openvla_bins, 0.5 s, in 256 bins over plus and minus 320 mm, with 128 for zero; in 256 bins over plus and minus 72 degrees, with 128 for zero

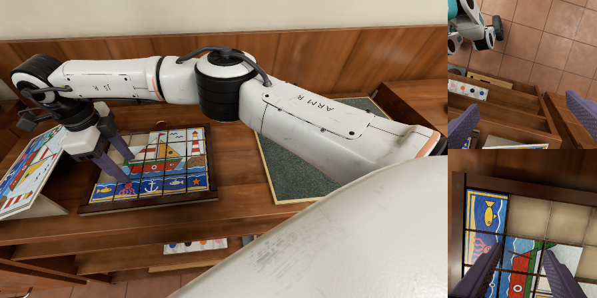R -262 48 512, 12 63 77, -13 -76 64, 63. L -416 173 89, 0 64 77, -87 38 -32, 128. Base. Head -30 50. Camera 463, 0 -64 -77

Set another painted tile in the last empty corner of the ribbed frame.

160 119 124 128 128 130 125 128 128 128 128 128 128 255 128 128 128 128 128
